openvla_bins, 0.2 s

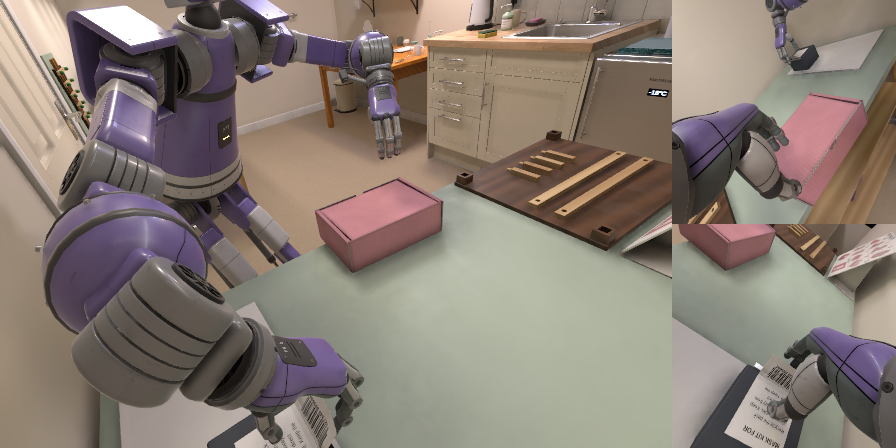R -38 209 367, -3 89 46, 85 -22 49, 66, tips 15 17 124, 21 104 125, 4 93 125, -12 72 121. L 109 -178 797, 14 86 48, -3 -48 88, 52, tips 15 -13 124, 22 -80 126, 4 -80 125, -12 -81 121. Base. Camera 1261, -14 -82 -56

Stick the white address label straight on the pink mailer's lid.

129 127 128 128 128 128 171 128 129 128 128 128 128 128 128 128 128 125 128 128 128 128 128 128 128 137 128 128 128 128 128 128 128 128 128 128 128 128 128 128 128
